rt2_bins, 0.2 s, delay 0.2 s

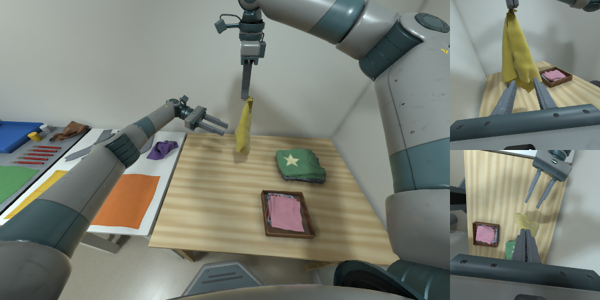R 641 -138 399, 0 0 -100, 98 -18 0, 1. L 678 -63 218, -45 -87 -21, -89 46 0, 44. Base. Camera 137 -9 658, 68 -8 -73, -11 -99 0

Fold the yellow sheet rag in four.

0 128 128 128 128 128 128 250 128 128 128 128 128 128 167 128 128 128
